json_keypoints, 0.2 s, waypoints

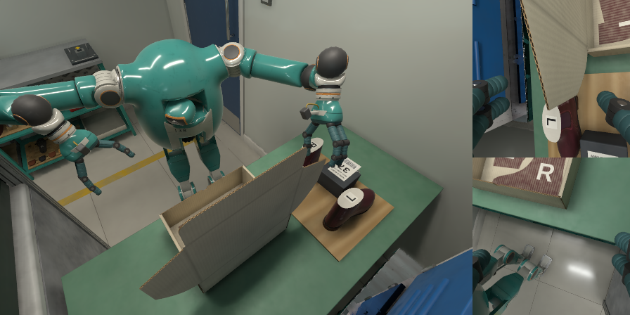R 351 -283 283, 25 38 -89, 51 -84 -21, 120, tips 0 -69 145, 12 68 147, -12 68 147. L 596 259 337, 48 -24 -84, -88 -9 -47, 86, tips 0 54 146, 12 -49 147, -12 -49 147. Base. Camera 886 -110 808, -61 25 -75, 41 91 -3
{"right": {"points": [321.4, -328.0, 390.4, 315.3, -224.4, 298.0, 386.4, -341.6, 268.3], "thumb": [0.0, -69.0, 145.5], "index": [11.5, 68.4, 146.8], "middle": [-11.5, 68.4, 146.8]}, "left": {"points": [538.4, 288.6, 438.0, 549.3, 254.9, 311.7, 642.3, 263.9, 361.8], "thumb": [0.0, 53.8, 145.8], "index": [11.5, -49.3, 146.8], "middle": [-11.5, -49.3, 146.8]}, "base": [0.0, 0.0, 0.000]}

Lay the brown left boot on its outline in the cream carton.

{"right": {"points": [346.3, -326.0, 360.1, 354.8, -198.7, 304.3, 389.4, -312.8, 228.3], "thumb": [0.0, -69.7, 145.2], "index": [11.5, 69.0, 146.5], "middle": [-11.5, 69.0, 146.5]}, "left": {"points": [570.4, 312.7, 416.5, 574.1, 288.5, 289.4, 662.9, 300.8, 326.8], "thumb": [0.0, 50.9, 145.8], "index": [11.5, -50.3, 146.8], "middle": [-11.5, -50.3, 146.8]}}
